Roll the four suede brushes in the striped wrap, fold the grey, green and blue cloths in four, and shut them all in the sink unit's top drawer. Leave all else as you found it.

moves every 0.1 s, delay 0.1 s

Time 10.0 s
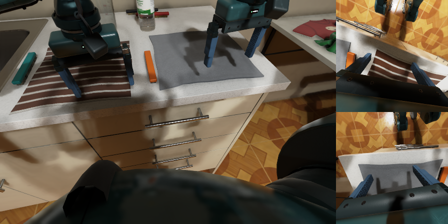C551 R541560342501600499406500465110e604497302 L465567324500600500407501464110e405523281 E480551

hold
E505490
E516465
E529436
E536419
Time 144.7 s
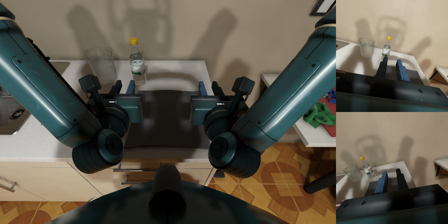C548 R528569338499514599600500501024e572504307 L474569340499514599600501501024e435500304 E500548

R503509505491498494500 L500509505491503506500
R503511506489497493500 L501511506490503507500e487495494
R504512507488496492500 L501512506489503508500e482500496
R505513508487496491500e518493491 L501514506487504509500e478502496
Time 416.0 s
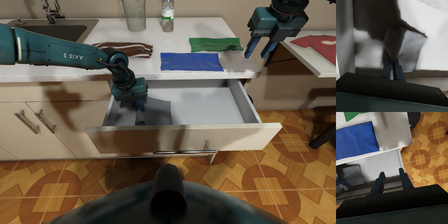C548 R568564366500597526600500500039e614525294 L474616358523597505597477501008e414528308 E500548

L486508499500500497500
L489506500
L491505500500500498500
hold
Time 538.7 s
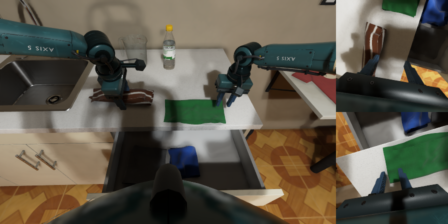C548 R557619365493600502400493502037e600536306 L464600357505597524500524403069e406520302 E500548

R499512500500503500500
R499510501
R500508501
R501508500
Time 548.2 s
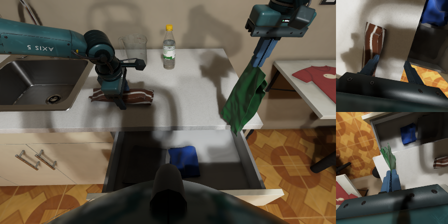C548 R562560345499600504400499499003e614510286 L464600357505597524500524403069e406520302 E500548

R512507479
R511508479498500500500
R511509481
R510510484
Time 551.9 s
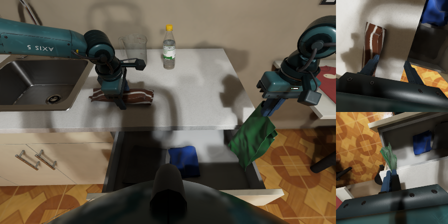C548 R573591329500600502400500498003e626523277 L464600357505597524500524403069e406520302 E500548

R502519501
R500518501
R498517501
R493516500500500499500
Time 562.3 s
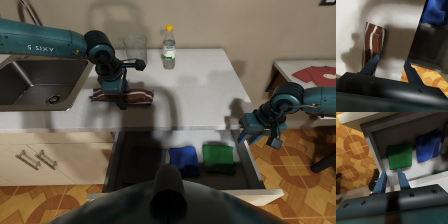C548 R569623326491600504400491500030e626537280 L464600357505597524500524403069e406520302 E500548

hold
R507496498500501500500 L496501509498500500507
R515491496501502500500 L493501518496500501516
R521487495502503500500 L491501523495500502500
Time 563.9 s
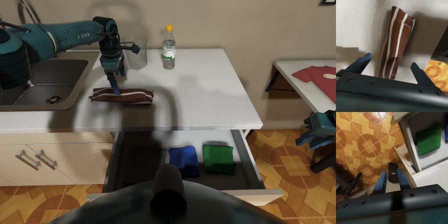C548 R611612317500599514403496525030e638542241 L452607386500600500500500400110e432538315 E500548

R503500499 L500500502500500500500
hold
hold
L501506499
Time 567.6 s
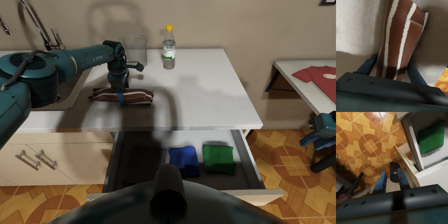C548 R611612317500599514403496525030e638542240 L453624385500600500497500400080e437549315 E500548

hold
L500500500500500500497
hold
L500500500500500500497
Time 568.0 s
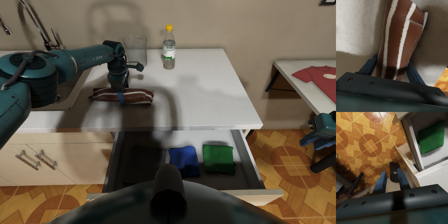C548 R611612317500599514403496525030e638542240 L453624385500600500497500400074e437549315 E500548

hold
L500500500500500500497
hold
L500500500500500500497
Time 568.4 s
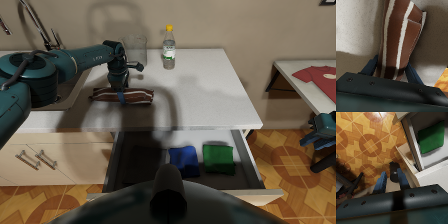C548 R611612317500599514403496525030e638542240 L453624385500600500497500400068e437549315 E500548

hold
hold
hold
L500500500500500500497
hold
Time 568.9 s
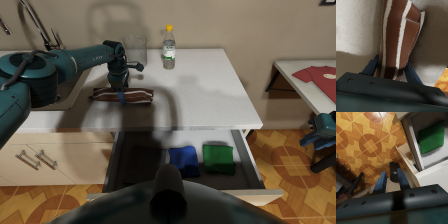C548 R611612317500599514403496525030e638542240 L453624385500600500497500400062e437549315 E500548

L499500500500500500497
hold
L500501500500500500497
hold
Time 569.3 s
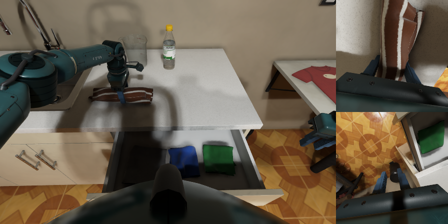C548 R611612317500599514403496525030e638542241 L453624385500600501497501400059e436549315 E500548

hold
hold
hold
L500500500
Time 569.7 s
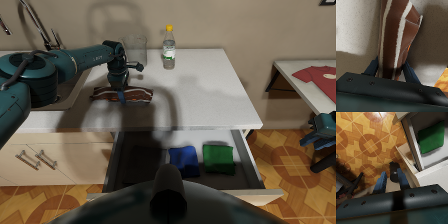C548 R611612317500599514403496525030e638542240 L453624385500600500497500400058e437549315 E500548

L500500500500500500497
hold
hold
hold
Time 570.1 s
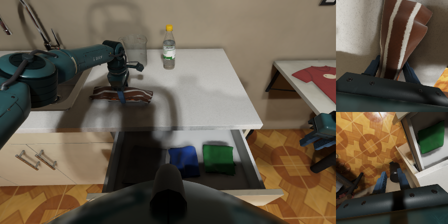C548 R611612317500599514403496525030e638542241 L453624385500600500497500400058e437549315 E500548

hold
hold
L500501500500500500497
hold
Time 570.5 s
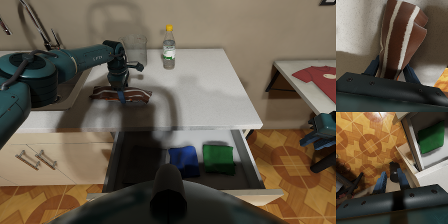C548 R611612317500599514403496525030e638542241 L453624385500600500497500400058e437549315 E500548

L499501500
hold
hold
hold
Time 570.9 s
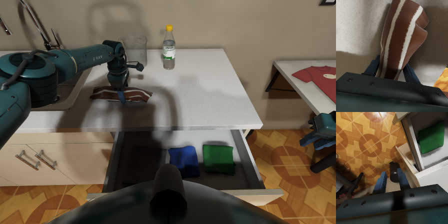C548 R611612317500599514403496525030e638542241 L453624385500600500497500400058e437549315 E500548

hold
R500500501
hold
hold
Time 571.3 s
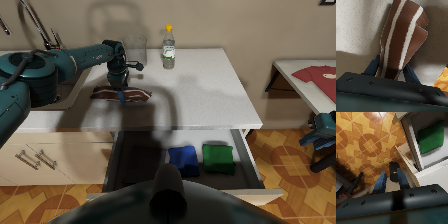C548 R611612317500599514403496525030e638542241 L453624385500600500498500400058e437549315 E500548

hold
hold
hold
hold
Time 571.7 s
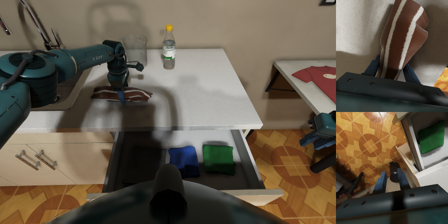C548 R611612317500599514403496525030e638542241 L453624385500600500497500400058e437549315 E500548

hold
hold
hold
hold
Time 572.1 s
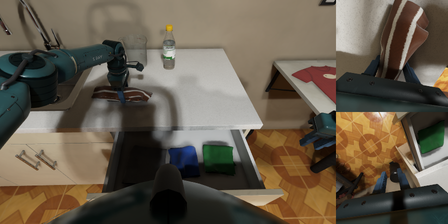C548 R611612317500599514403496525030e638542241 L453624385500600500497500400058e437549315 E500548

hold
hold
hold
hold
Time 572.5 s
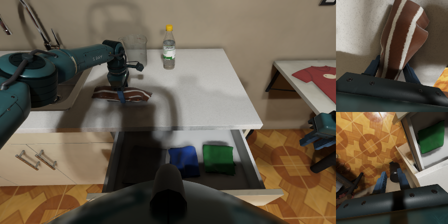C548 R611612317500599514403496525030e638542241 L453624385500600500497500400058e437549315 E500548

hold
hold
hold
hold
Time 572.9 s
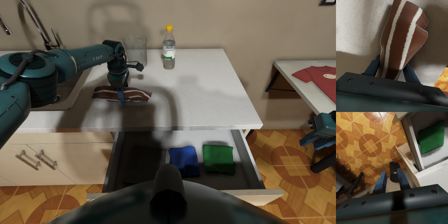C548 R611612317500599514403496525030e638542241 L453624385500600500497500400058e437549315 E500548

hold
hold
hold
hold
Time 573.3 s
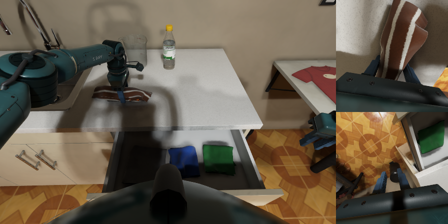C548 R611612317500599514403496525030e638542241 L453624385500600500497500400058e437549315 E500548

hold
hold
hold
hold
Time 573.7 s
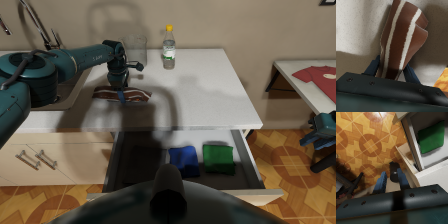C548 R611612317500599514403496525030e638542241 L453624385500600500497500400058e437549315 E500548

hold
hold
hold
hold
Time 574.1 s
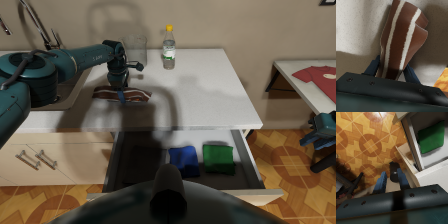C548 R611612317500599514403496525030e638542241 L453624385500600500497500400058e437549315 E500548

hold
hold
hold
hold
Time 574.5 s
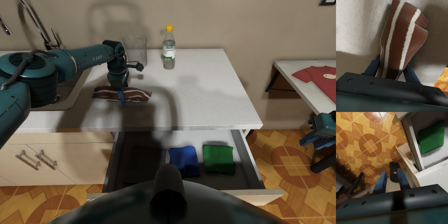C548 R611612317500599514403496525030e638542241 L453624385500600500497500400058e437549315 E500548

hold
hold
hold
hold
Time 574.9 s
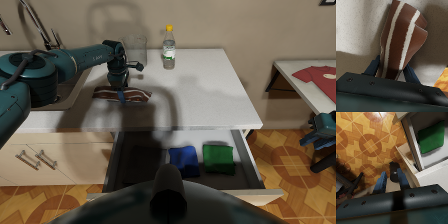C548 R611612317500599514403496525030e638542241 L453624385500600500497500400058e437549315 E500548

hold
hold
hold
hold
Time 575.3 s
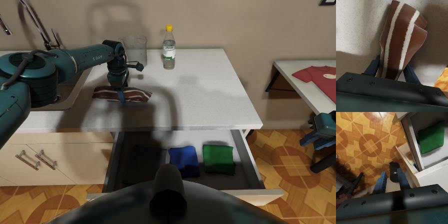C548 R611612317500599514403496525030e638542241 L453624385500600500497500400058e437549315 E500548

hold
hold
hold
hold
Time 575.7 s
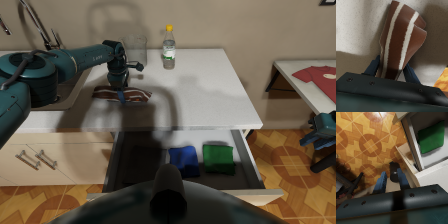C548 R611612317500599514403496525030e638542241 L453624385500600500497500400058e437549315 E500548

hold
hold
hold
hold
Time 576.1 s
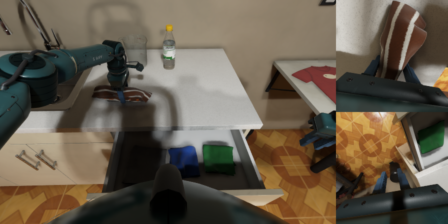C548 R611612317500599514403496525030e638542241 L453624385500600500497500400058e437549315 E500548

hold
hold
hold
hold
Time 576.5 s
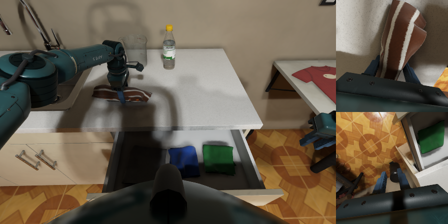C548 R611612317500599514403496525030e638542241 L453624385500600500497500400058e437549315 E500548

hold
hold
hold
hold
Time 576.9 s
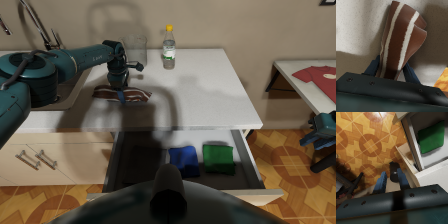C548 R611612317500599514403496525030e638542241 L453624385500600500497500400058e437549315 E500548

hold
hold
hold
hold
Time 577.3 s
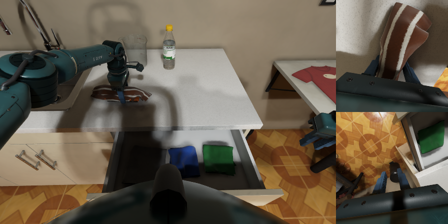C548 R611612317500599514403496525030e638542241 L453624385500600500497500400058e437549315 E500548

hold
hold
hold
hold
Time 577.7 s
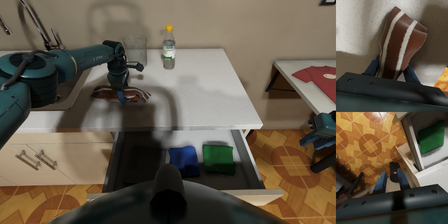C548 R611612317500599514403496525030e638542241 L453624385500600500497500400058e437549315 E500548

hold
hold
hold
hold
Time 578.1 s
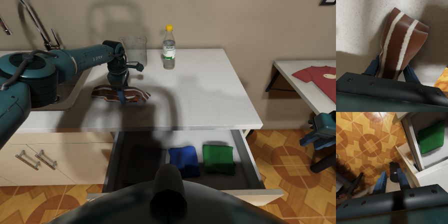C548 R611612317500599514403496525030e638542241 L453624385500600500497500400057e437549315 E500548

hold
hold
hold
hold
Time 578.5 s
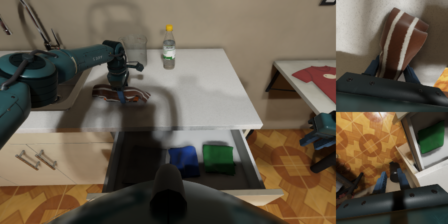C548 R611612317500599514403496525030e638542241 L453624385500600500497500400057e437549315 E500548

hold
hold
hold
hold
